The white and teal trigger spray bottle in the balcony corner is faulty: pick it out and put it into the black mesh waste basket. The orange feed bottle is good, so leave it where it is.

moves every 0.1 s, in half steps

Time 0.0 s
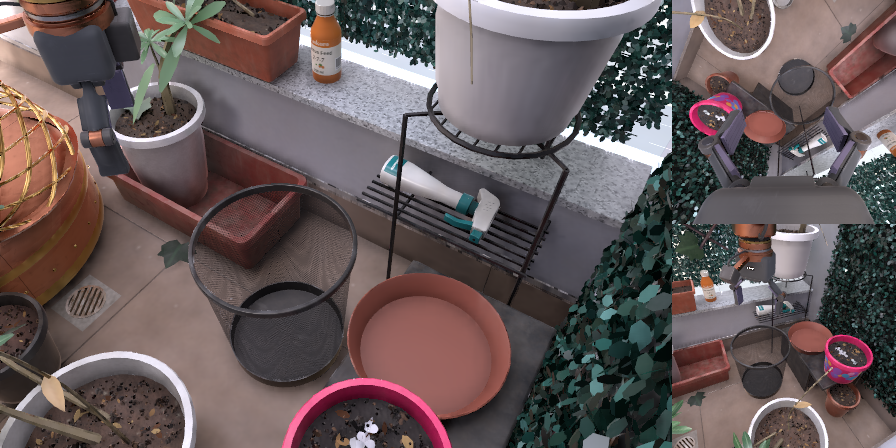C549 R443586358500600500480500598096e397497386

hold
R509500504497500496500
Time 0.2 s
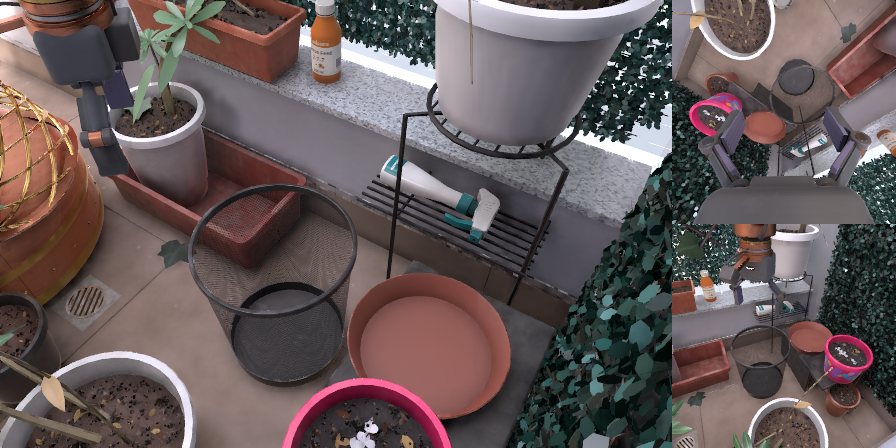C549 R443586358500600500480500598096e397497386

R522500515492502489500
R538500527487504480500
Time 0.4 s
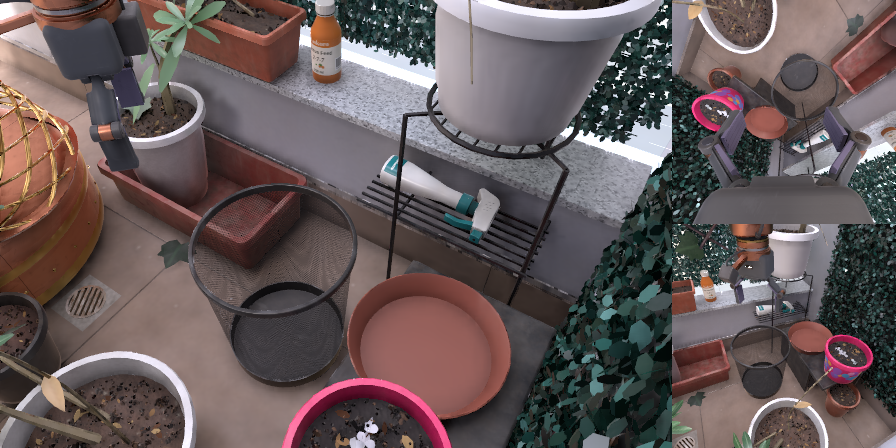C549 R446586360505600496481505598096e397496388

R549500535484506474497
R558500542481506471500
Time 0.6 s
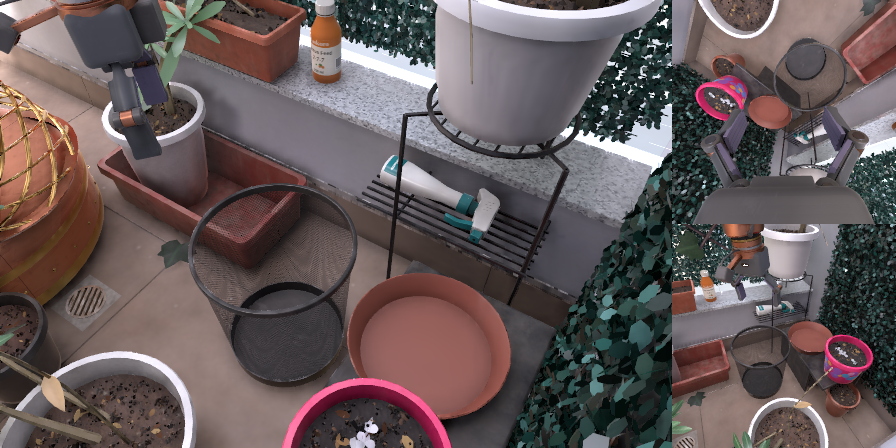C549 R452586363515598490484512598093e398495394

R560502545482506469500
R561506548483508467500
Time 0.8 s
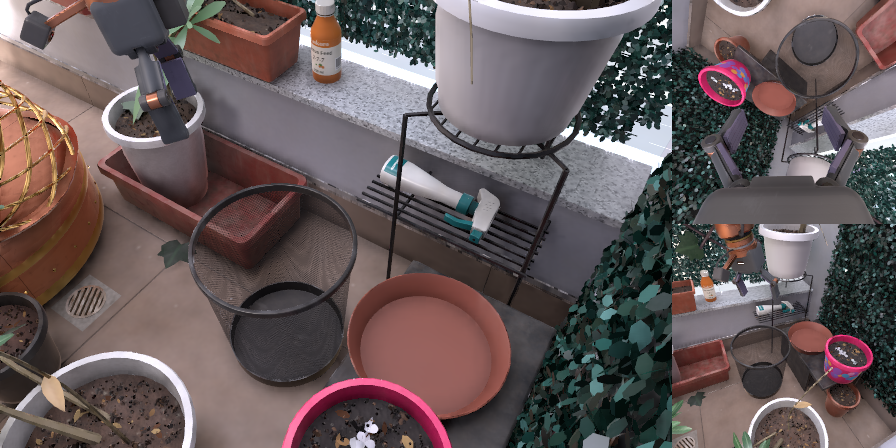C549 R458587368525595484488520597093e398494402

R560508550484508465500
R564508551485506463500
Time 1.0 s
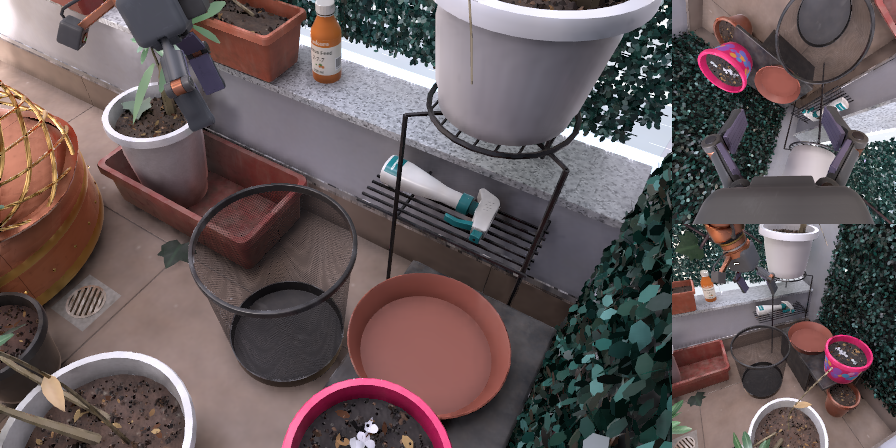C549 R465587374536590477493527596093e399495410

R564514551485506463497
R562516555487506463500
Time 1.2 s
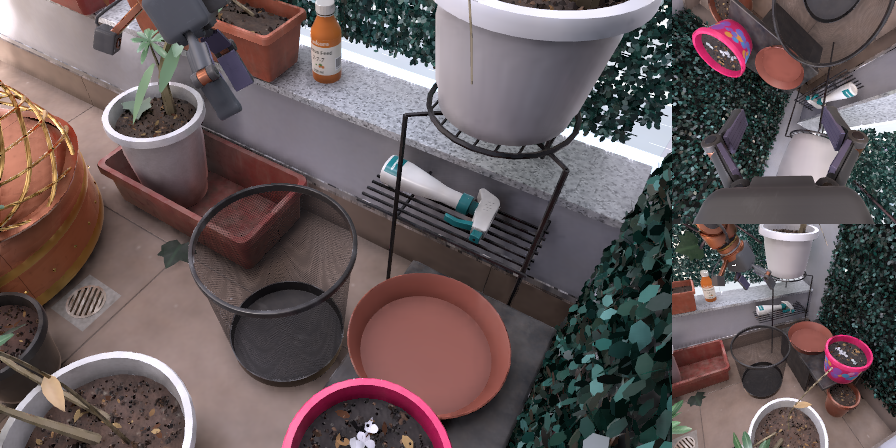C549 R472589379547584472499532595092e401498418

R561522557489506463495
R562526559492504462500
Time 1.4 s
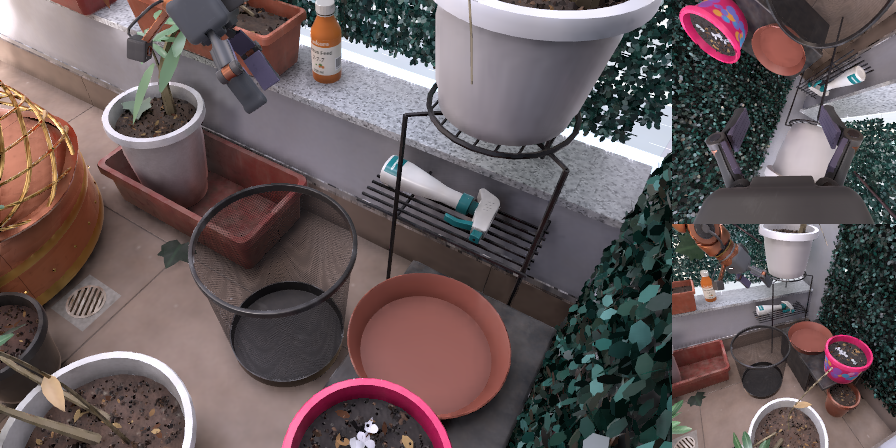C549 R479592385557576468506535593088e403502425

R561532561494502462500
R559536562498502459500
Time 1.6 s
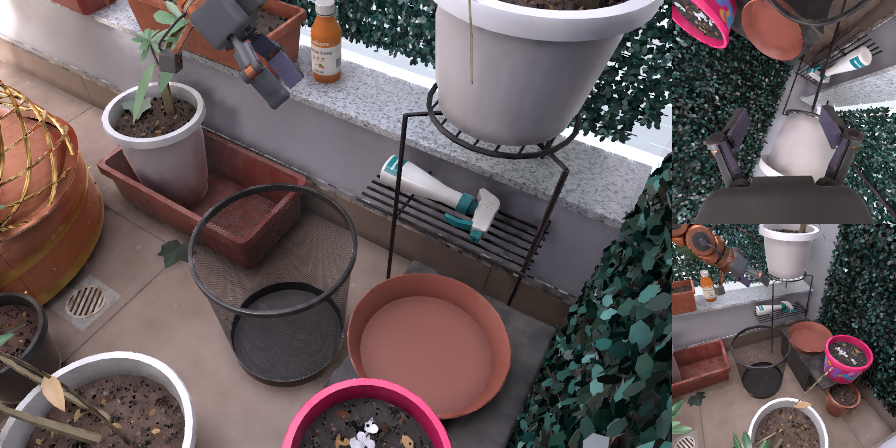C549 R485595391566567467511535593088e405508430

R559540565502502461495
R556548568503500462500
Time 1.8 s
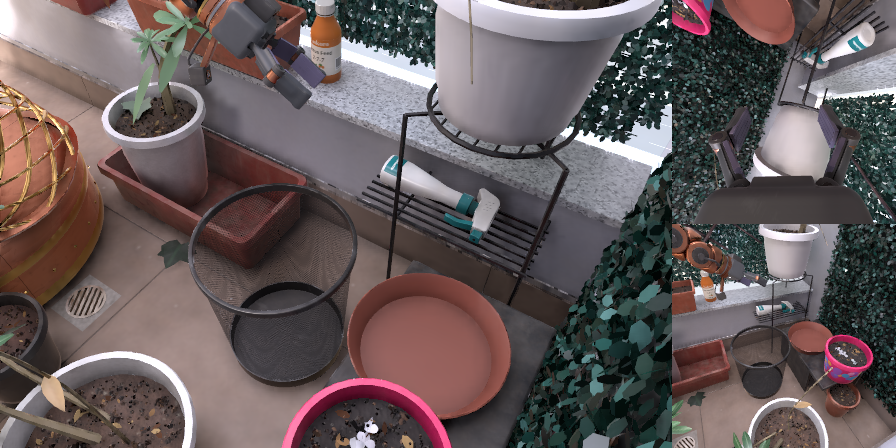C549 R491599398575557467517532593083e408514434

R554550567506498461496
R548560566510496462500
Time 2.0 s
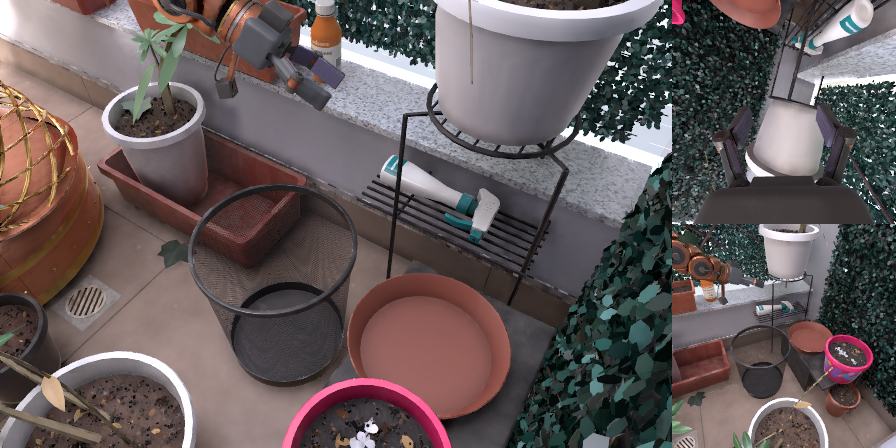C549 R497605405582547469520527594081e412523436

R546560565513494464500
R540564564515490465500
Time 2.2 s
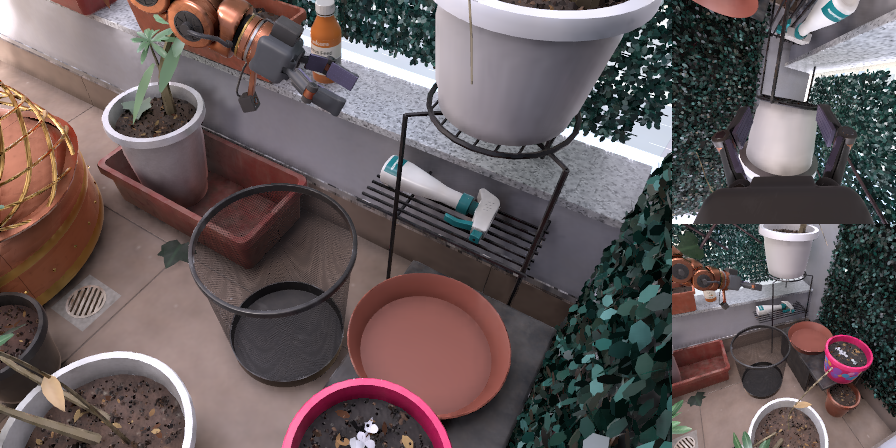C549 R502611412588538473521520596081e416533438

R534562561516490468497
R527552549515492474500
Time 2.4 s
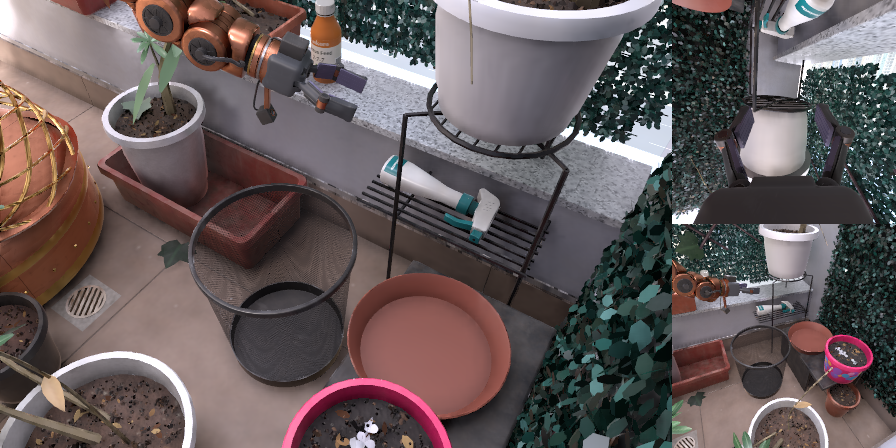C549 R505618418593530478520512597078e418544439

R518540536511492481500
R511520519506494487500
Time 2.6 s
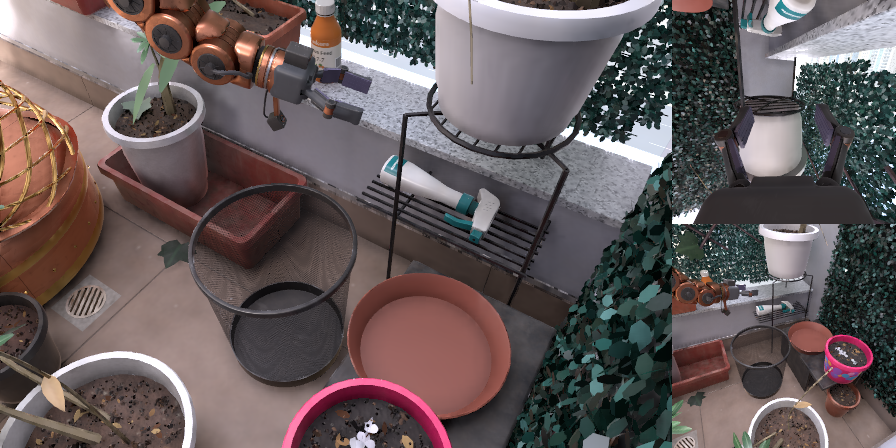C549 R507621421595525481518508598078e419551439

R501514507
hold
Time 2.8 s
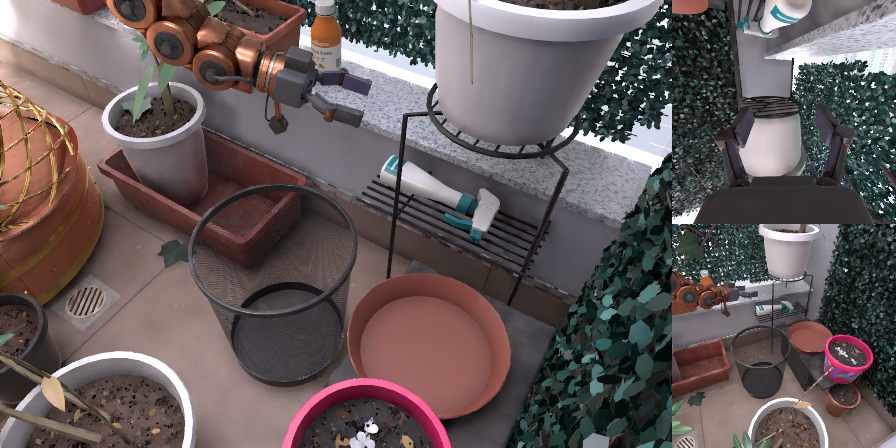C549 R507622422595524481518507598078e419554439

hold
hold
R502504501
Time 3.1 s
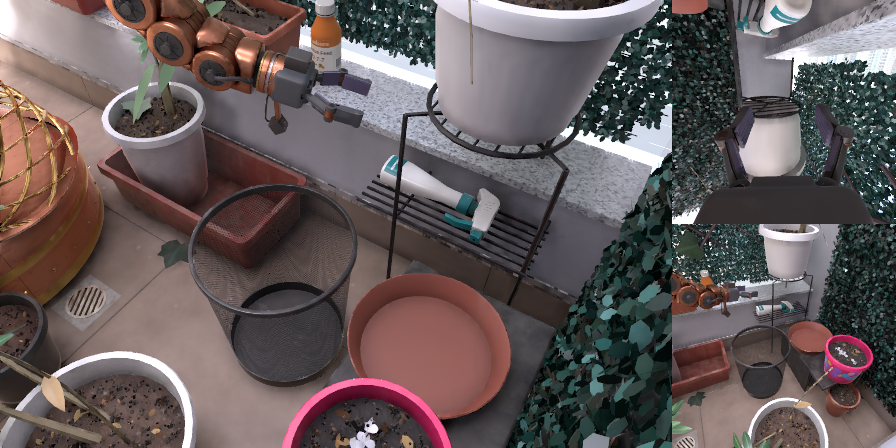C549 R507622421595524481517507598078e419554438

R502514501e503514499
R500528500e503526499
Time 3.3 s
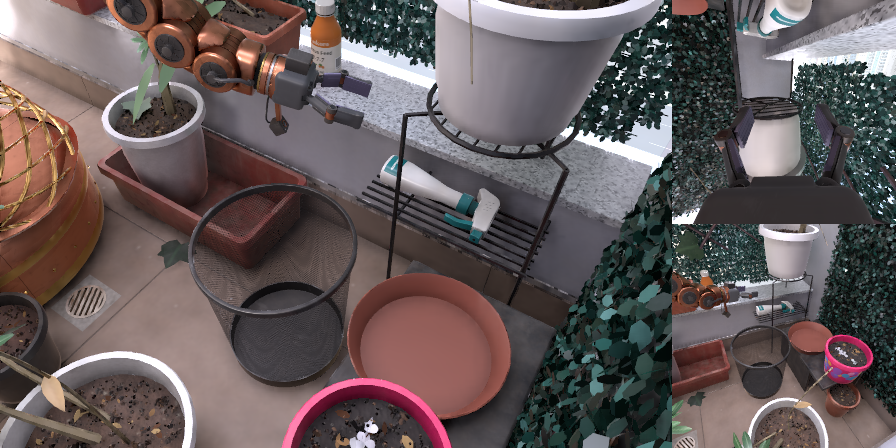C549 R507623422595524482517507598078e420555438

R498540499e501540498
R500548500e500548500
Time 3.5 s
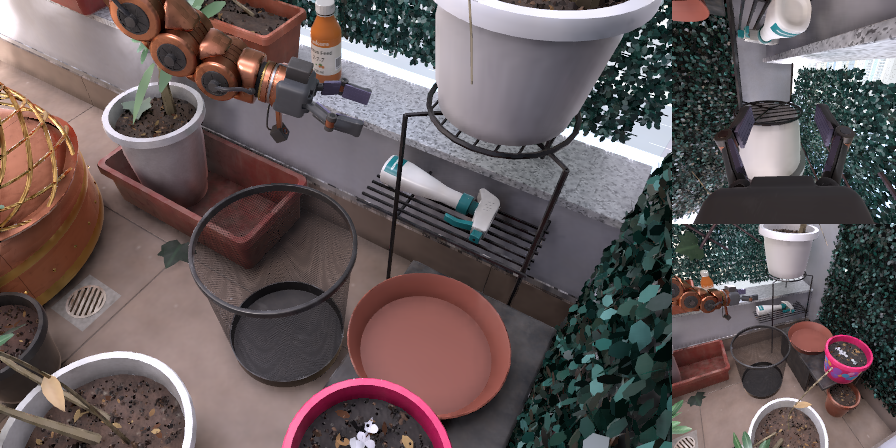C549 R507627421595524481517507598078e420559438

R500548500e501548498
R501542498e501542498
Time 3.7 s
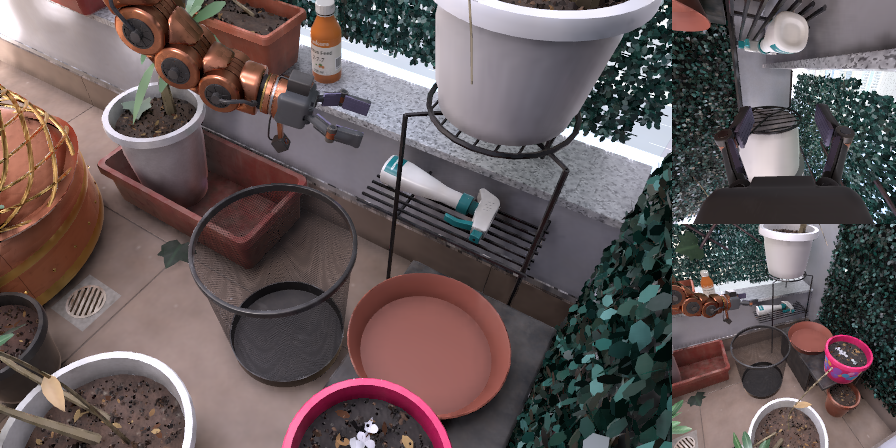C549 R507633422595524481517507598078e420565438

R500536500e500536500
R500532500e499532502
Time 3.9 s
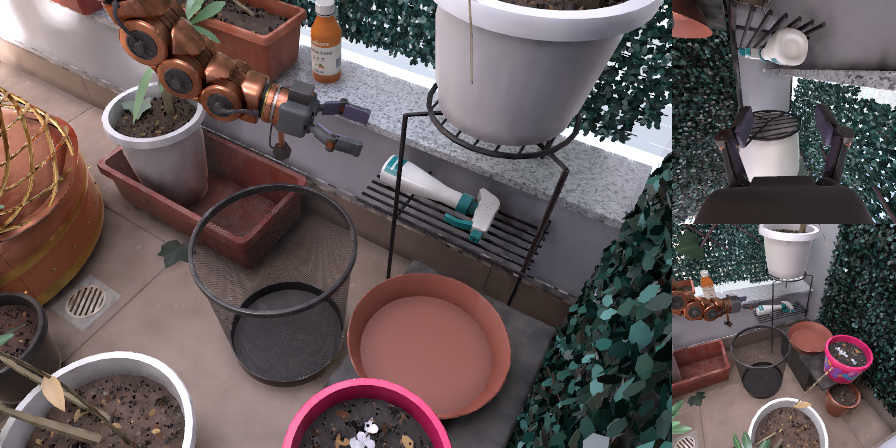C549 R507637422595524481517507598078e420569438

R500536500e500536500
R500538500e500538500
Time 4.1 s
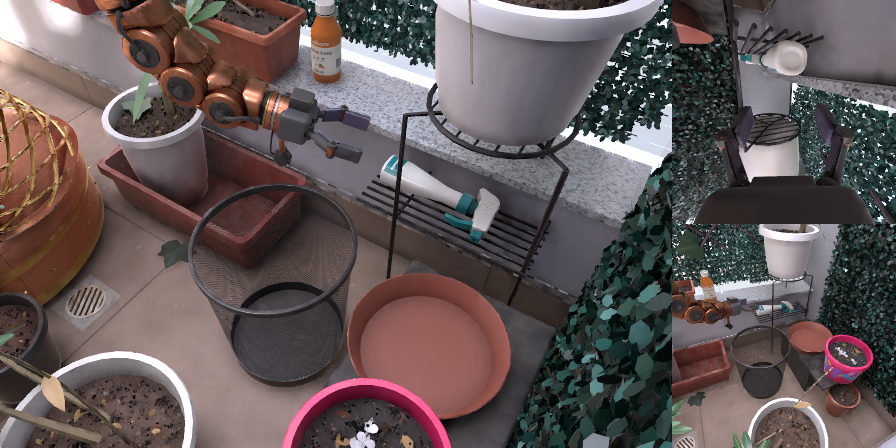C549 R507641421595524481517507598078e420572438

R500536500e499536502
R500540500e500540500
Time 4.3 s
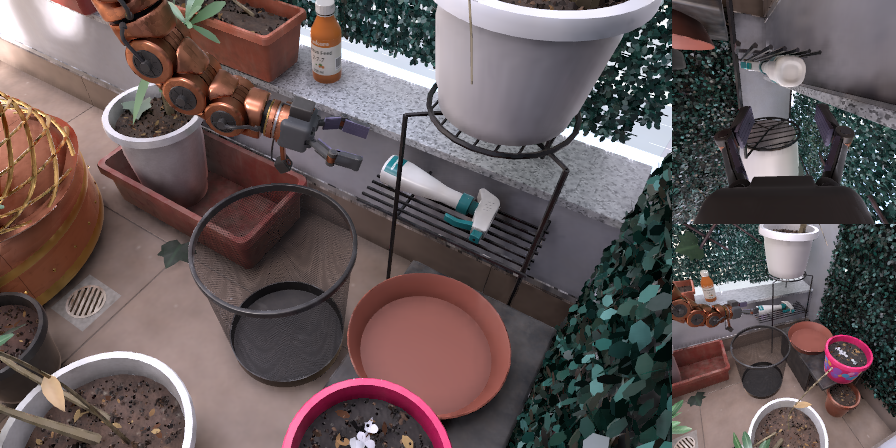C549 R507645421595524481517507598078e420577438

R500538500e499538502
R499538502e499538502
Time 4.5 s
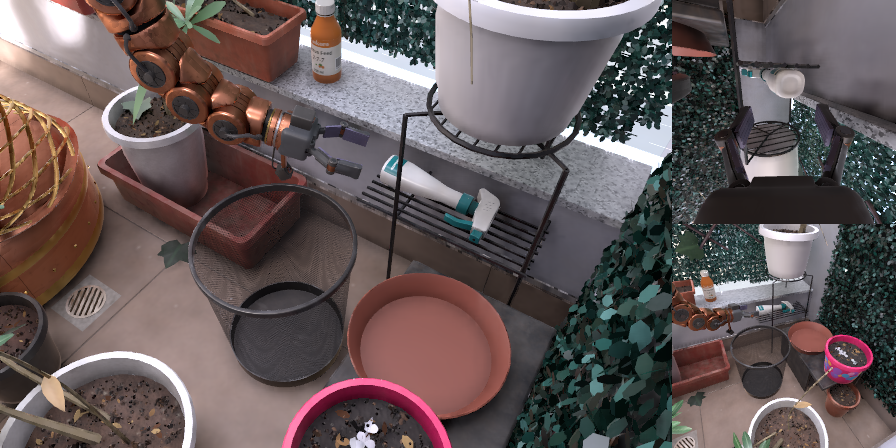C549 R507649421595524481517507598078e420581438

R499534502e499534502
R500524500e496526503
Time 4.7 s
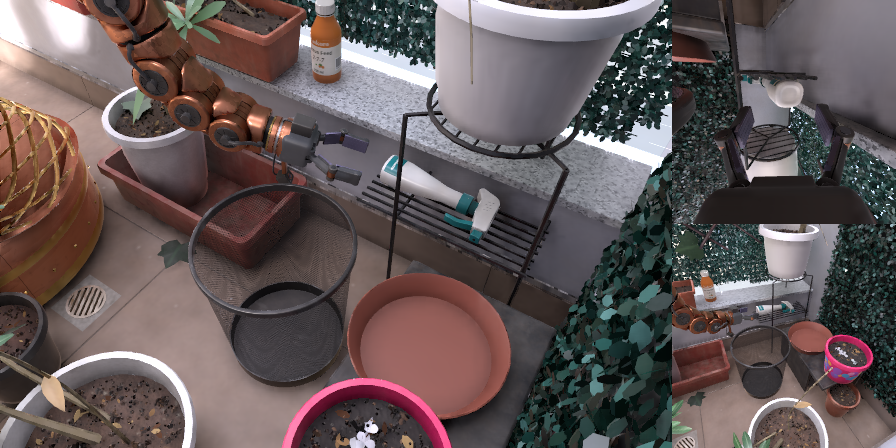C549 R507653422595524481517507598078e420585438

hold
hold
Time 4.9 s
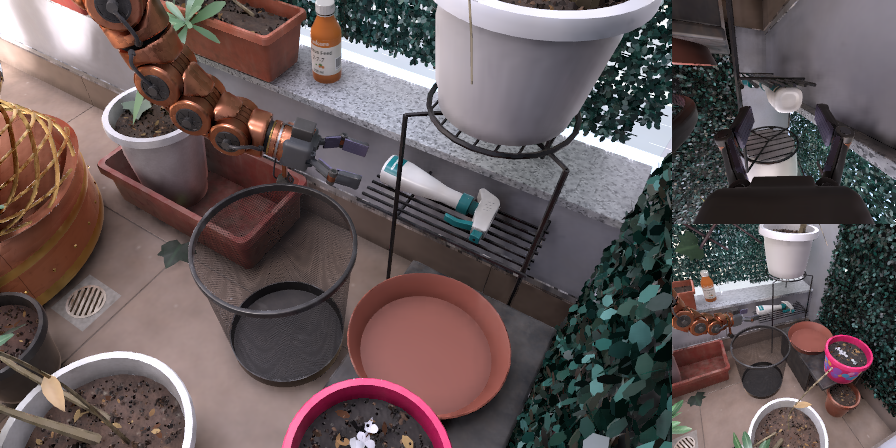C549 R507654422595524482517507598078e419586439

hold
hold
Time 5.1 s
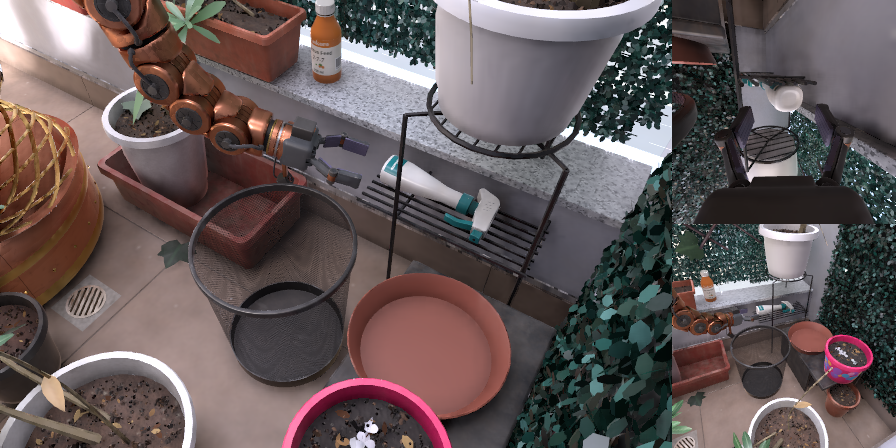C549 R507654422595524481517507598078e420586438

hold
R519504498501504498500
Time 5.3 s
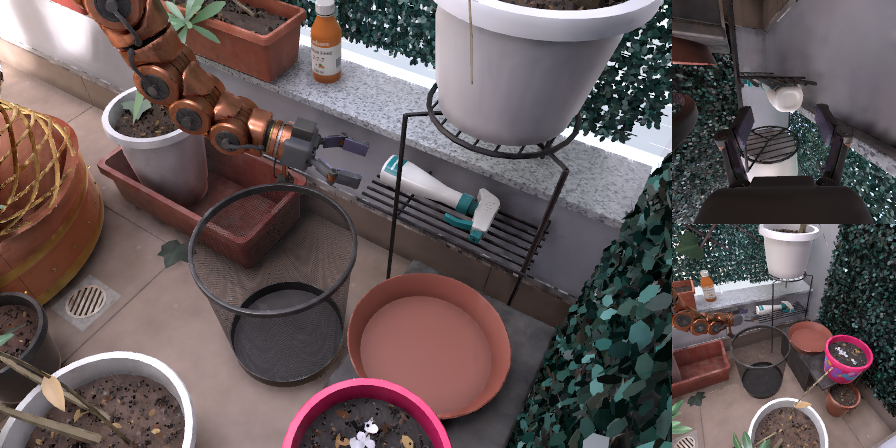C549 R507654422595524481517507598078e420586438

R538506494501510494500
R550508493497514492500
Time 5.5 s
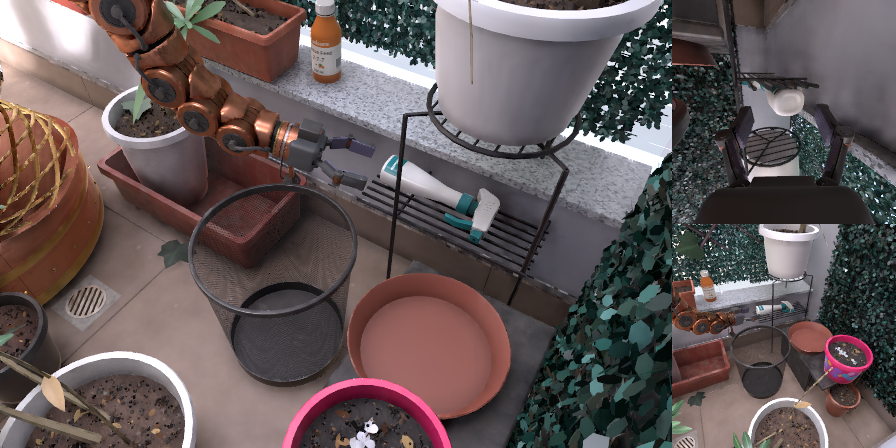C549 R511655421595522478521506598078e421589438

R553510492497514492500
R546508492499512493500
